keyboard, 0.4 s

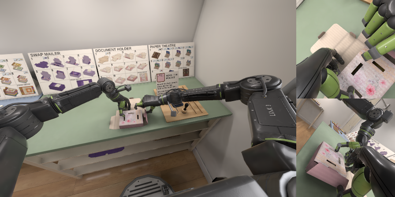R -40 471 379, -53 85 6, -85 -53 -4, 41, tips 15 9 115, 15 85 116, 6 44 74, -10 40 66, -21 39 59. L -133 493 375, 15 86 -48, -22 -44 -87, 39, tips 15 -10 115, 15 -84 116, 6 -44 74, -10 -40 66, -21 -39 60. Base. Head -12 44. Camera 1315, 0 70 72, 100 0 0

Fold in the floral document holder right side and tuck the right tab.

R> a11 r9 s2 x2 thumb 1 1 -1 L> z5 thumb 1 0 1
